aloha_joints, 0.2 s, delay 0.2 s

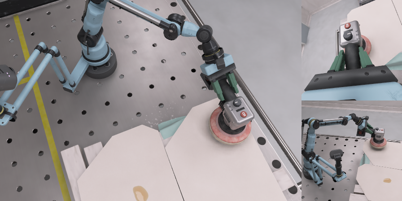R joints -3 20 108 -34 53 -118, 556 -71 226, 62 -42 -66, -68 -71 -17, 43. Camera 478 -566 1035, -17 41 -89, 93 37 -1
[-0.047, 0.352, 1.881, -0.597, 0.932, -2.055, 0.46]

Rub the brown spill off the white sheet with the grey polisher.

[0.144, 0.177, 1.906, -0.560, 0.875, -2.132, 0.36]
